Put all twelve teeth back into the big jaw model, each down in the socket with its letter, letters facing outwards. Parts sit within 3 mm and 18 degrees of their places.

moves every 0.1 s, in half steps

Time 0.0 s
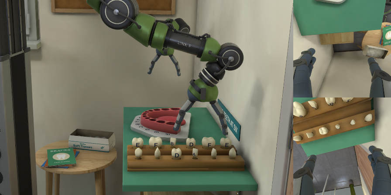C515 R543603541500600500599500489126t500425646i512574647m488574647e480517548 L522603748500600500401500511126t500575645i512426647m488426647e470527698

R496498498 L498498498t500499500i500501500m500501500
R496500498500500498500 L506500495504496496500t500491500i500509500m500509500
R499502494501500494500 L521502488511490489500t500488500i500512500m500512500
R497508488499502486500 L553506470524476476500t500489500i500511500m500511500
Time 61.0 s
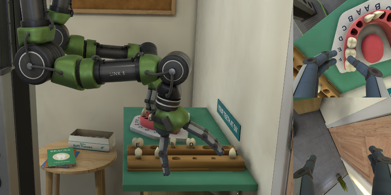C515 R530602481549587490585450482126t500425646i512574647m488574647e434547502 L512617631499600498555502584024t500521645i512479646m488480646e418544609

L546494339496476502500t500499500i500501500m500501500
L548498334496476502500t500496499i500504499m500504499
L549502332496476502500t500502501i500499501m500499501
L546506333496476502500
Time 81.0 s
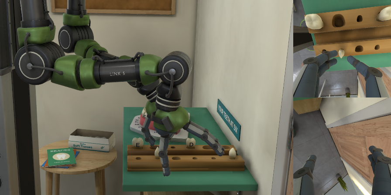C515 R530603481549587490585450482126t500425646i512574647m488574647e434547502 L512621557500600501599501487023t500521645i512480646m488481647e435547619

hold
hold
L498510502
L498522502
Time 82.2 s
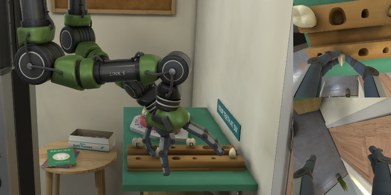C515 R530602481549587490585450482126t500425646i512574647m488574647e434547502 L512630557500600501599500487012t500515646i512487647m488486647e437547617

L498502502t500497499i500502499m500504499
Lt500495498i500504498m500506498
Lt500495498i500503498m500505498
Lt500495498i500503499
L498492502t500494498i500504499m500505498
L498478502
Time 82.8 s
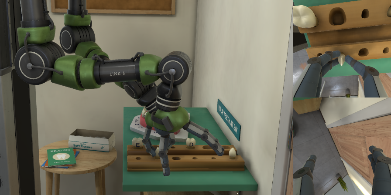C515 R530603481549587490585450482126t500425646i512574647m488574647e434547502 L512629557500600501599500487010t500515645i512488646m488487647e437547617

L498450504500498500500
L497418506500492500500
L496400520498472498500
L494400542498440498500
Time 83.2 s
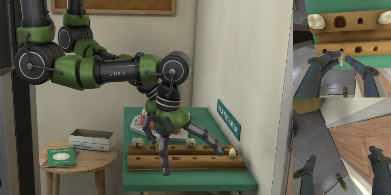C515 R530603481549587490585450482126t500425646i512574647m488574647e434547502 L512617559500600501600500495010t500515645i512488646m488487647e434547620

L493420564496408496500
L491450582495382494500
L490474590493368491500
L490490595491360489500
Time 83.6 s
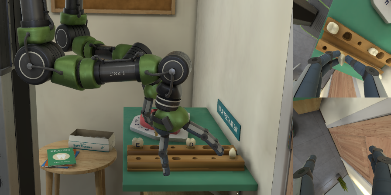C515 R530603481549587490585450482126t500425646i512574647m488574647e434547502 L510609571503600498584498554010t500515645i512488646m488487647e431546622

L489494599487358489500
L489496599485358487500
L487496599481358484500
L487498599479358484500
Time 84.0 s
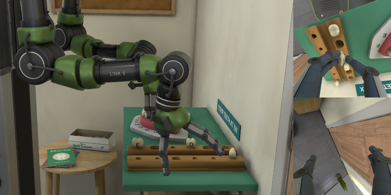C515 R530603481549587490585450482126t500425646i512574647m488574647e434547502 L509608587514599494521503598010t500515645i512488646m488487647e428546622

L485498599477358484500
L488496597475360484500
L486496597473362484500
L488496597473362486500
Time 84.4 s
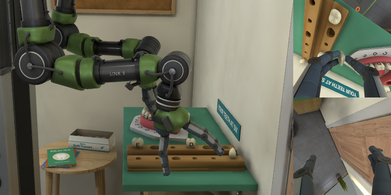C515 R530603481549587490585450482126t500425646i512574647m488574647e434547502 L508608602527596496448519583010t500515645i512488646m488487647e422545621

L488496595471362487500
L488496595471362489500
L488498595469364489500
L488498595469364489500
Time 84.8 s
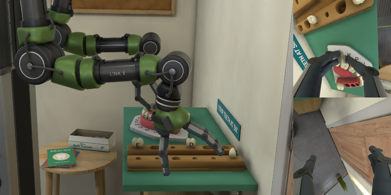C515 R530603481549587490585450482126t500425646i512574647m488574647e434547502 L506608618534594503408532521010t500515645i512488646m488487647e418544613

L488498595469366489500
L488498595469366491500
L490498595466366493500
L490500595466364495500
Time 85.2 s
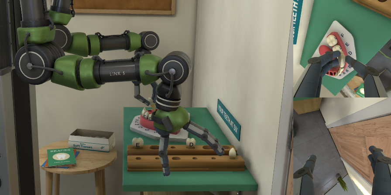C515 R530603481549587490585450482126t500425646i512574647m488574647e434547502 L505607633533594511422534447010t500515645i512488646m488487647e420544604

L490500597466364497500
L488502597466364499500
L490500597466364501500
L490502595466362501500
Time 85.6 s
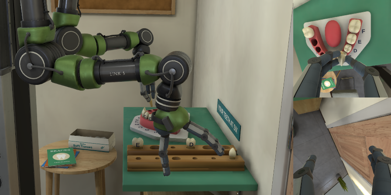C515 R530603481549587490585450482126t500425646i512574647m488574647e434547502 L503608649523596514482519403010t500515645i512488646m488487647e428545601

L490502595467362505500
L490506595467362509500
L490510590469370513500
L493516580471384516500
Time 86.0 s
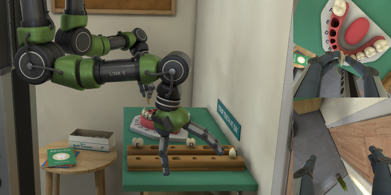C515 R530602481549587490585450482126t500425646i512574647m488574647e434547502 L502609664509599509553503415010t500515645i512488646m488487647e436547604

L495516562477408514500
L496514544485436513500
L496508526491462509500
hold
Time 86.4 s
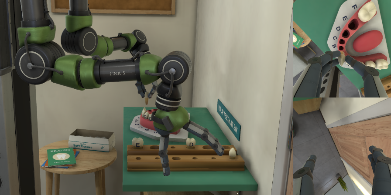C515 R530602481549587490585450482126t500425646i512574647m488574647e434547502 L501612671500600501579500439010t500515645i512488646m488487647e440547609

hold
L498498500500498500500
hold
hold
L498512500498504500500
